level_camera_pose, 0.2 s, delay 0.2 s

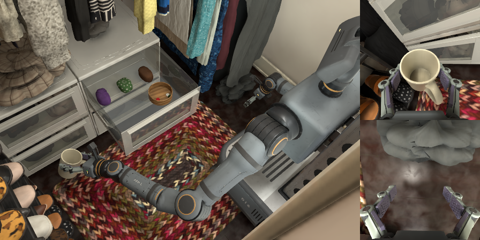R 471 1323 966, -19 97 18, 75 3 66, 106. L -361 1117 495, -87 36 33, 47 43 77, 77. Camera 1378, 5 85 53, 100 -6 0
R618831492481597518575503566106 L410779374413536533547543577077

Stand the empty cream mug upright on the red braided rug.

L422807370414545525534514593047
